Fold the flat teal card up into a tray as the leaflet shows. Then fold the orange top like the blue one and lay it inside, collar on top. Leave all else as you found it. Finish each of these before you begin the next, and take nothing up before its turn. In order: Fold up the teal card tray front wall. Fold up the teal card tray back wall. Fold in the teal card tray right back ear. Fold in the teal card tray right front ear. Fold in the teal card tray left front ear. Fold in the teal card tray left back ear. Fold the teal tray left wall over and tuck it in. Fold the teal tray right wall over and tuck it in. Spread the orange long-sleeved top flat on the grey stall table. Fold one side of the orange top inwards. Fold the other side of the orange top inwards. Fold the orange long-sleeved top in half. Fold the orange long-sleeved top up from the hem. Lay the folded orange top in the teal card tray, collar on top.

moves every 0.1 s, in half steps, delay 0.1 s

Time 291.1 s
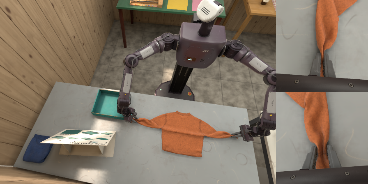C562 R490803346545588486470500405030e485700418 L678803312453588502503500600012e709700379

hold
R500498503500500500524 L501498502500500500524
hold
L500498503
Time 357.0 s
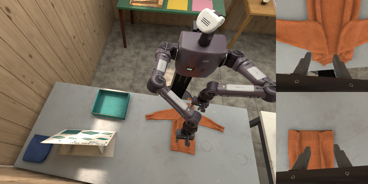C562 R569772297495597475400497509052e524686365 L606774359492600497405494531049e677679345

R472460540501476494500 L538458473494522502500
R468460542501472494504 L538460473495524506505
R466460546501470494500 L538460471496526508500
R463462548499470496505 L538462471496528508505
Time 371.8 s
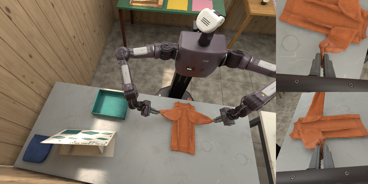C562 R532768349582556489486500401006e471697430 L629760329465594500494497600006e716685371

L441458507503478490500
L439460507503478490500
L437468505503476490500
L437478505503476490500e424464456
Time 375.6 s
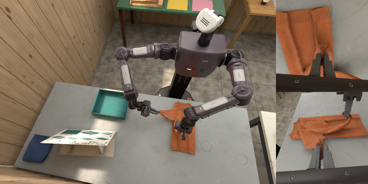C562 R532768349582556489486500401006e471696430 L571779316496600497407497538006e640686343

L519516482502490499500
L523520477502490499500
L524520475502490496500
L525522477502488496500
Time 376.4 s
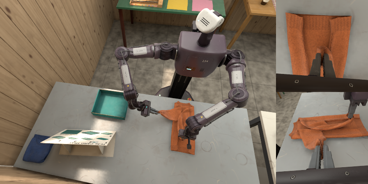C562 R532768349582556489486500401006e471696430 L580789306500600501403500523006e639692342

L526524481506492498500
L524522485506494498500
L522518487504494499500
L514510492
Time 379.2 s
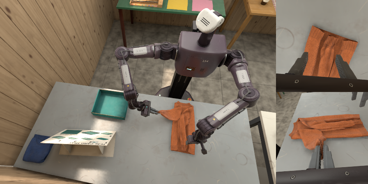C562 R532768349582556489486500401006e471696430 L590776295498600493400497492062e650686341

R512490499503504508500 L541446520503472505500e545458508
R521480495507508517500 L546446524502472506504e551458510
R525476494509510520500 L551448527502472503500e553458516
R528476495509510520500 L552450532502470503505e554464518
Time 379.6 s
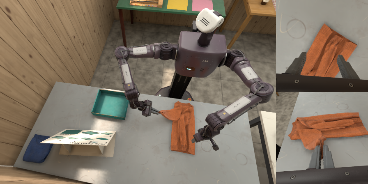C562 R534766348578561488483502401006e471695430 L598764298496600494404494472070e662676343

R527478493508510519500 L551452535503470505500e558470520
R530478491509512520500 L550454533503470505504e557468526
R534480493509512520500 L549458531503470505500e553474526
R534478493508510521500 L545462532503470505503e547478525
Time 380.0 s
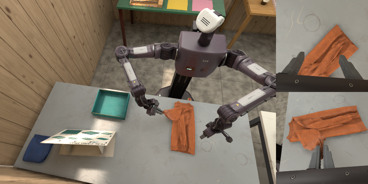C562 R540761346567573487474506403006e471693427 L609754305494600494414491450079e676668348

R536478492509512523500 L540466528503470505500e539482524
R539480489511512522500 L536470526505470504504e531484522
R544480489511516519500 L531474527507470503500e522480521
R549478490511520519500 L530474525507470503503e519480521
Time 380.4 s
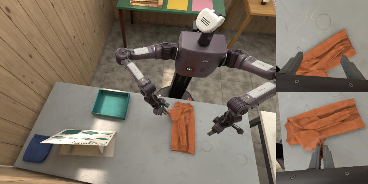C562 R548757344553584487465508407006e473688417 L618746311491599495428490431086e686663355

R554476489508520519500 L527474525507472503500e521488519
R558476488508520519500 L526478523507472503503e520496515
R560480487509522520500 L525480521507472503500e517492517
R557484484509522520500 L522480521507474503503e514486520
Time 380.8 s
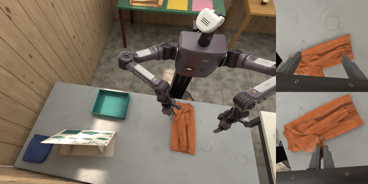C562 R559752341538592487450508414006e480681402 L624741316490599498446493416092e692660360

R551488486510522517500 L521482522506476501500e514492517
R546494485508524514500 L518486522506476501500e518500512
R543502484508528511500 L515488521507476503500e517504510
R542508480506530508500 L514490520507476503505e514498512
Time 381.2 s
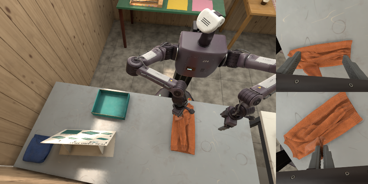C562 R571750337523597489435506424006e494674386 L629737321489599500464496407095e697659364

R540514477505528507500e562488456 L513492518506478501500
R537516476505528507500e564484462 L510492517504480502500
R530518474505528507500e561492464 L505496514503486500500
R525520473505528507500
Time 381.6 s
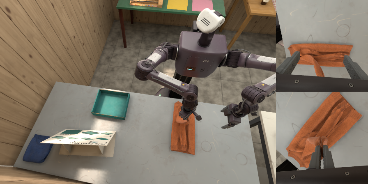C562 R580753332514598490420505441006e508671376 L632736324487599502481500402100e701659367

R516524474505526507500 L497498502500500500500
R507526475505526507500e547502479
R499526478503526505500e538498485
R495526479502526503500e528506488
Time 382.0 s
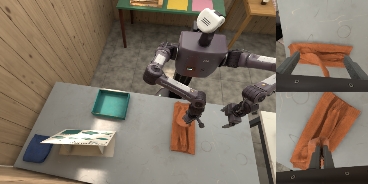C562 R585758325507599492409503459006e519671370 L632735325486599502483500401100e701659367

R491534477503526500500
R490540475504524499500
R490544475503524500500
R490548475503522500500
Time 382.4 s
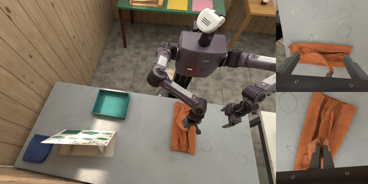C562 R583766319504600494403503478006e524675367 L632735325486599502483500401100e701659367

R487550475503522500500
R487548475502522499500
R492528486500514500500
hold
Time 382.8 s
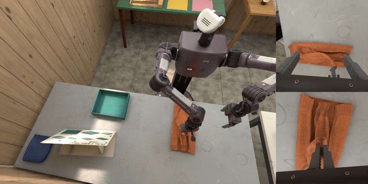C562 R581777313503600496400503495006e528682364 L632735325486599502483500401100e701659367

hold
hold
R497498502
hold
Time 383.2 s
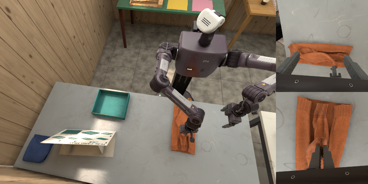C562 R581778313503600496400503496006e528683364 L632735325486599502483500401100e701659367

L497500502
R495498503 L495500503
R493498505 L495498503
hold
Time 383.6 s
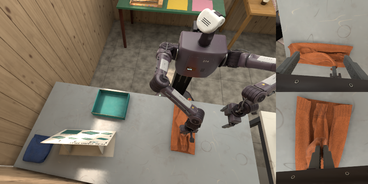C562 R580778312503600496400503496006e528683364 L631736325486599502483500401100e701659367

hold
hold
R495510496503506500500
R487520489504510502500
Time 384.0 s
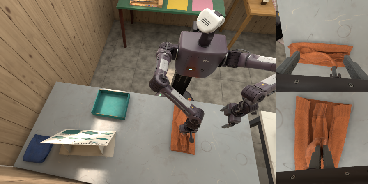C562 R580779312503600496400503497006e528683364 L631735325486599502483500401100e701659367

R485526486504512502500
R485526486501512502500
R485530486501514502500
R484530487504514502500
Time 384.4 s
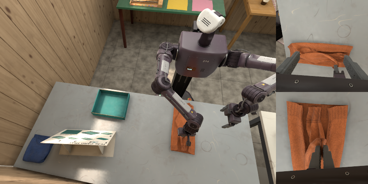C562 R577785309501600499400501506006e531687363 L631735325486599502483500401100e701659367

R486528488507512500500
R486528488507510500500
R489528491507508500500
R490522493506506498513
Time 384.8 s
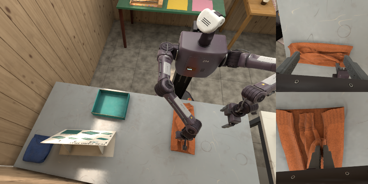C562 R574792305501600504401500515006e536693362 L631735325486599502483500401100e701659367

R492514496504504499500
R496506498500502500533
R499502498
R497498495496500501540
